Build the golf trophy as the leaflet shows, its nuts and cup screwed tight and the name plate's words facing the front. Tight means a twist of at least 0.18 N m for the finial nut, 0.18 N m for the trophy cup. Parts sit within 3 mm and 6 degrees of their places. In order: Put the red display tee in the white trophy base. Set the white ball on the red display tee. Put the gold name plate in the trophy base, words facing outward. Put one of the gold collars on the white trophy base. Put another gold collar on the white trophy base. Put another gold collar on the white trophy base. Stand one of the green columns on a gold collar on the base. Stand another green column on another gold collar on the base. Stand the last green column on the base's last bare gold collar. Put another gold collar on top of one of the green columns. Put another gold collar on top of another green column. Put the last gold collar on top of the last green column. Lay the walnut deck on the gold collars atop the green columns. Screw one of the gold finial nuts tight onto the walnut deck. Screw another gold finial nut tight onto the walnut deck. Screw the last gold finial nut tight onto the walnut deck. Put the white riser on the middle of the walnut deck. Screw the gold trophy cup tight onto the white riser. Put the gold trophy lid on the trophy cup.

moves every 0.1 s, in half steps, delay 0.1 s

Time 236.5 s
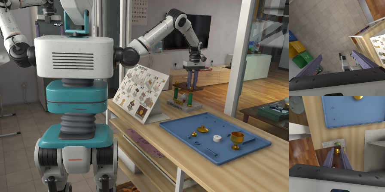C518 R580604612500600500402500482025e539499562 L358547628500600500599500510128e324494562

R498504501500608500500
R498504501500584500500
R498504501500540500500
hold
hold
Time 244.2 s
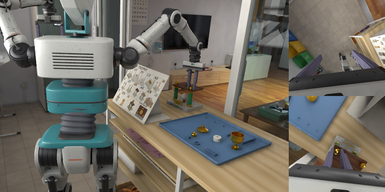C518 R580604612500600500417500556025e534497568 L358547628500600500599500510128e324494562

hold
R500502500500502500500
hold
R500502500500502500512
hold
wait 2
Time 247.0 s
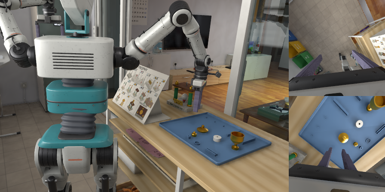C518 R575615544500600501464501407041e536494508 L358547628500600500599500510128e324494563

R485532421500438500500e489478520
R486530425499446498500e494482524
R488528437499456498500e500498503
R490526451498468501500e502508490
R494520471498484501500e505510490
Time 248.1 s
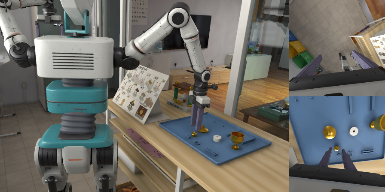C518 R569627519500600500526500403041e534495504 L358547628500600500599500510128e324494562

R497526503
R498540501
R500548500
R500538500
R500522500499500498476
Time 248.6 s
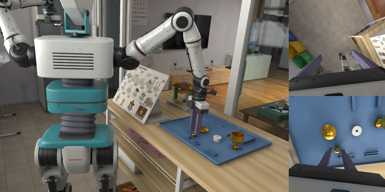C518 R569635519499600500526500403041e540500506 L358547628500600500599500510128e324494563

hold
hold
hold
hold
hold
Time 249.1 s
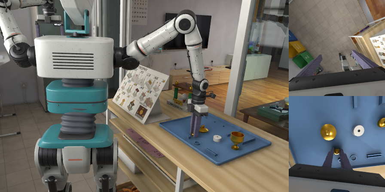C518 R569638519500600500526500403025e542501508 L358547628500600500599500510128e324494562

hold
R500488500
R500472503
R500458518
R503448540
R508448564
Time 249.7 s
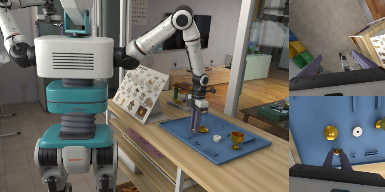C518 R569632521500600500526500403025e539497508 L358547628500600500599500510128e324494562

R514454583501498502500
R521460592501486502500
R527464593501472502500e510504518
R531466592503462500500e516512513
R534466592502456499500e522518513
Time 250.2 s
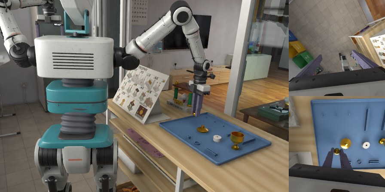C518 R575619546499600499540500408025e538492516 L358547628500600500599500510128e324494562

R537468592502450499500e527524516
R540468592503446500500
R540468590500444500500
R539470591500440500500
R537472592502438499500
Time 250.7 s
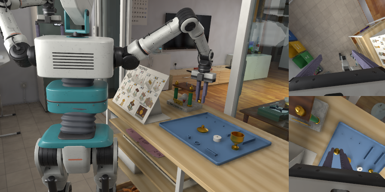C518 R586609571499600499580500440025e546500522 L358547628500600500599500510128e323494562

R535472593502436499500
R528474594502434499500
R522476597502434499500
R513478592502438499500
R505482583502444499500
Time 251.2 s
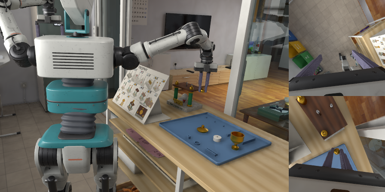C518 R594602598500600499600500498025e555514534 L358547628500600500599500510128e323494562

R500484577502450499500
R493488569503456500500
R491490563503460500500
R489488564502460499500
R483490570500454500500e470482579
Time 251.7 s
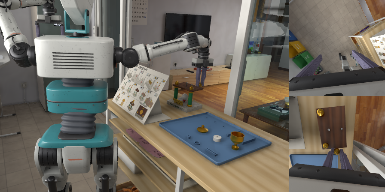C518 R593598617500600500591500542025e557525549 L358547628500600500599500510128e323494562

R476494576500448500500e461480584
R473498573503446500500e465492573
R474500559503446500500e473504555
R481502540502448499500
R488504523500452500500
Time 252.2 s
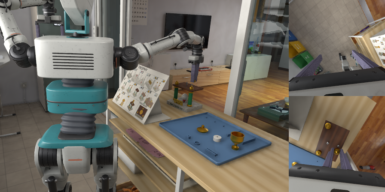C518 R587597635500600500559500580025e549522570 L358547628500600500599500510128e324494562

R494504511501458502500
R498506504500464500500
R500506500500478500500
R500504500
hold
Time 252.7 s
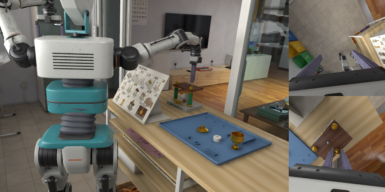C518 R586599637500600500532500595025e547524573 L358547628500600500599500510128e324494562

R500502500
hold
hold
R500504500
R499508498
R499510498
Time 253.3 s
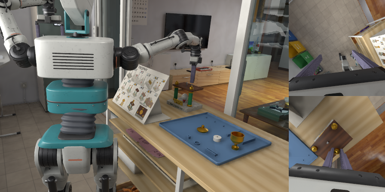C518 R586599637500600500532500595025e547524573 L358547628500600500599500510128e324494563

R500510500
R500508500
R500508500
R500510500
R500510500
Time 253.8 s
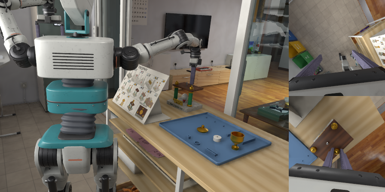C518 R585602637500600500532500595025e548525573 L358547628500600500599500510128e324494562

R500506500
hold
hold
R500504500500542500500
R500504500500586500500
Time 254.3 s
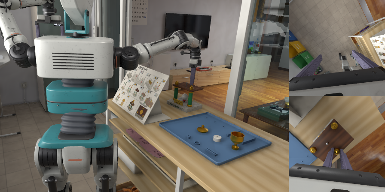C518 R585603637500600500536500593025e548525573 L358547628500600500599500510128e324494562

R500504500500602500500
R500504500500602500500
R500504500500602500500
R500504500500602500500
R500504500500602500500
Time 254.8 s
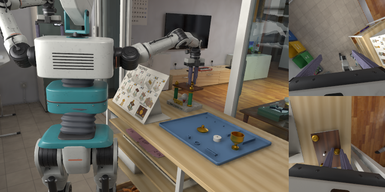C518 R586603637500600500597500524025e546524574 L358547628500600500599500510128e324494562

R500504500500604500500
R500504500498604501500
R500504500498602501500
R500504500500602500500
R500504500500602500500
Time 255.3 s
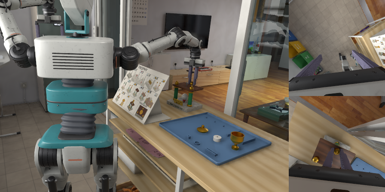C518 R586603637500600500574500433025e544522576 L358547628500600500599500510128e324494562

R499504498500602500500
R499504498500604500500
R499504498498604501500
R499504498498602501500
R499504498500602500500
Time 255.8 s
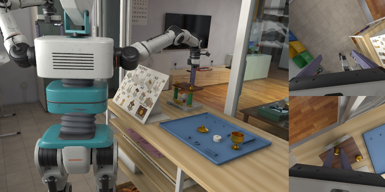C518 R586603637500600500486500401024e542520578 L358547628500600500599500510128e324494563

R499504498500604500500
R499504498498604501500
R499504498498602501500e497500505
R499504498500602500500
R499504498500602500500
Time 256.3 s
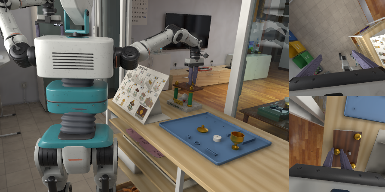C518 R586603637500600500415500448024e540518580 L358547628500600500599500510128e324494562

R500504500498602501500
R500504500498596501500
R500504500500560500500
hold
hold
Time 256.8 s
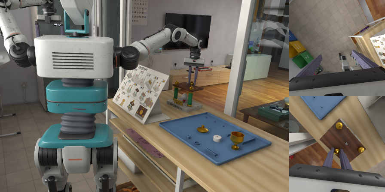C518 R586603637500600500404500529024e538517582 L358547628500600500599500510128e323494562

hold
R500504500500500500510
hold
hold
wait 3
R500500500500474500500
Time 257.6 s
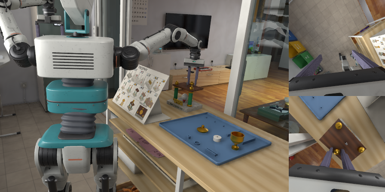C518 R586604637500600500405500530034e538517582 L358547628500600500599500510128e323494562

R500500500500430500500
R500498500500402500500
R500498500500394500500
R500500500500392500500
R500500500500392500500
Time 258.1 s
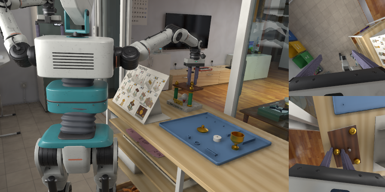C518 R585603637500600500403500474034e540518580 L358547628500600500599500510128e323494563

R500500500500392500500
R500500500500392500500
R500500500500392500500
R501500502500392500500
R500500500500392500500
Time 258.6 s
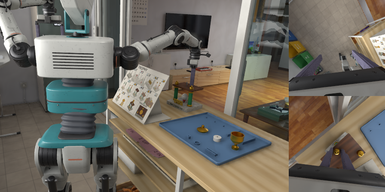C518 R585604637500600500473500404034e543520577 L358547628500600500599500510128e323494563

R500502500500392500500
R500500500501390502500
R500500500501390502500
R500500500500392500500
R500500500500392500500
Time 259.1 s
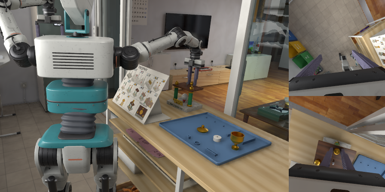C518 R586603637500600500578500437034e545522575 L358547628500600500599500510128e323494562

R500500500500392500500
R500500500500392500500
R500500500500392500500
R500500500500392500500
R500502500500392500500
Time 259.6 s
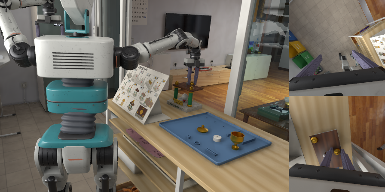C518 R586603637500600500594500535034e547524574 L358547628500600500599500510128e323494562

R500502500500392500500
R500500500500392500500
R500498500501392502500
R500500500500392500500
R500500500500392500500
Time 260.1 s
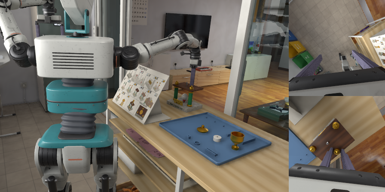C518 R586603637500600500517500599034e548525573 L358547628500600500599500510128e323494562

R500500500500416500500
R500500500500460500500
hold
hold
R500500500500500500483
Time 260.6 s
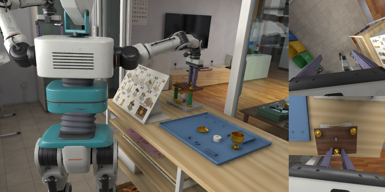C518 R586603637500600500458500591034e549526572 L358547628500600500599500510128e323494562

hold
hold
hold
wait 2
R500500500500526500500
R500502500500570500500
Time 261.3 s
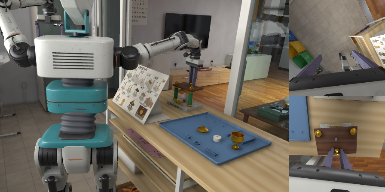C518 R586603637500600500458500591024e549526572 L358547628500600500599500510128e323494562

R500502500500600500504
R500502500500608500500
R500502500500608500500e500500500
R500504500500608500500
R500504500500608500500
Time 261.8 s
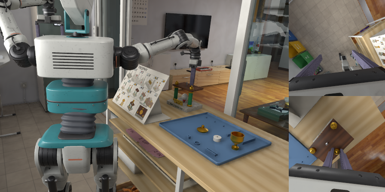C518 R586603637500600500543500590024e548525573 L358547628500600500599500510128e323494563

R500504500498608501500
R500504500498608501500
R500504500500608500500
R500504500500610500500
R500504500500610500500
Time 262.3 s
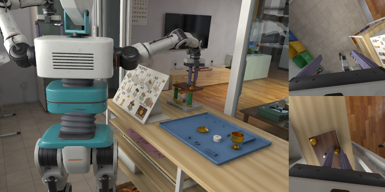C518 R586603637500600500600500508024e546524574 L358547628500600500599500510128e324494562

R500504500500608500500
R500504500500608500500
R500504500500608500500
R500504500500608500500
R500504500500610500500
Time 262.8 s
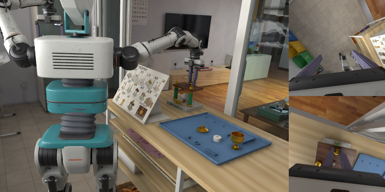C518 R586604637500600500557500418024e544521576 L358547628500600500599500510128e324494562

R500504500500610500500
R500504500500608500500
R500504500500608500500
R500504500500608500500
R500504500500608500500
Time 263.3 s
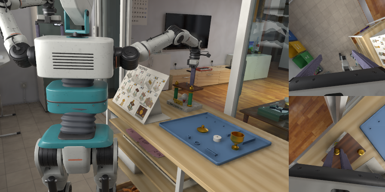C518 R586604637500600500457500410024e542520578 L358547628500600500599500510128e324494562

R500504500500608500500
R500504500500610500500
R500504500500610500500
R500504500500608500500
R500504500500584500500
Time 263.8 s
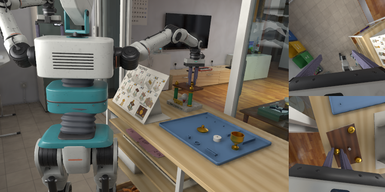C518 R586604637500600500400500492024e539518581 L358547628500600500599500510128e324494562

R500504500500540500500
hold
hold
R500504500500498500510
hold
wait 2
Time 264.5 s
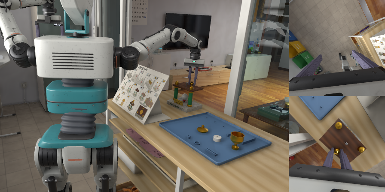C518 R586604637500600500405500530024e537518582 L358547628500600500599500510128e324494562

hold
hold
R500500500500492500500
R500500500500454500500
R500500500500412500500
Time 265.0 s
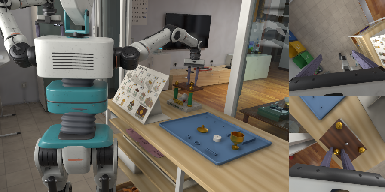C518 R586604637500600500404500527034e538518582 L358547628500600500599500510128e324494562

R500500500500394500500
R500498500500392500500
R500498500500392500500
R500500500500392500500
R500500500500392500500
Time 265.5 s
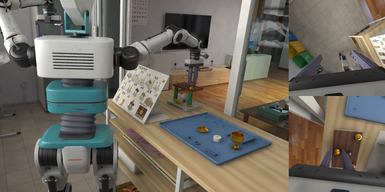C518 R586604637500600500422500437034e540519580 L358547628500600500599500510128e324494562

R500500500500392500500
R500500500500392500500
R500500500501392502500
R500498500501392502500
R500500500500392500500
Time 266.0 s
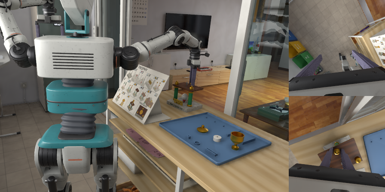C518 R585604637500600500515500401034e543521577 L358547628500600500599500510128e324494562

R498500501502392499500
R500500500500392500500
R500498500500390500500
R501500502500392500500
R500500500500392500500
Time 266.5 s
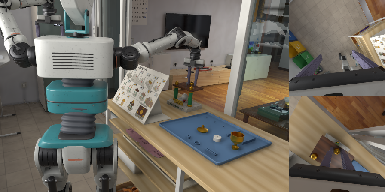C518 R586604637500600500589500454034e545522575 L358547628500600500599500510128e324494562

R502500499500392500500
R500500500500392500500
R500500500500392500500
R500500500500392500500
R500500500500392500500
